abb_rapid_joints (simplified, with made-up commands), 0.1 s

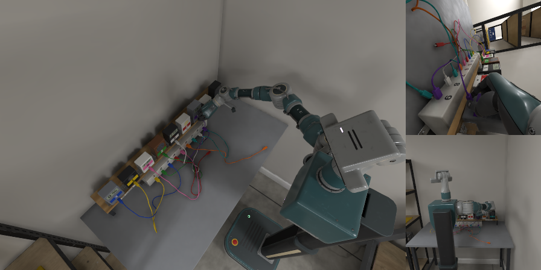R joints 76 43 -109 48 -10 50 34, 684 -249 125, 58 18 -79, -13 98 13, 0, tips 17 38 124, 16 58 127, 7 45 63, -11 43 56, -22 42 51. Torso joints 814. Base. Camera 226 383 1119, 32 -45 -83, -82 -57 0
MoveAbsJ [75.7,42.9,-108.8,48.0,-10.3,49.8,34.2], v10, fine, tool0;
g_MoveTo 0.0;
Set_thumb [16.8,37.6,124.1];
Set_index [16.0,58.4,126.9];
Set_middle [6.7,44.8,62.7];
Set_ring [-10.5,42.6,55.9];
Set_little [-22.0,42.0,50.9];
Set_torso [814.3];
Set_base [0.0,0.0,0.0];

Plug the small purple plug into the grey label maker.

MoveAbsJ [77.9,42.5,-111.1,49.5,-13.0,46.2,35.8], v100, fine, tool0;
Set_thumb [19.6,70.3,108.1];
Set_index [24.0,20.2,106.8];
Set_middle [6.7,44.5,62.8];
Set_ring [-10.5,42.5,56.2];
Set_little [-21.5,41.8,51.3];
Set_base [0.1,-0.1,0.0];
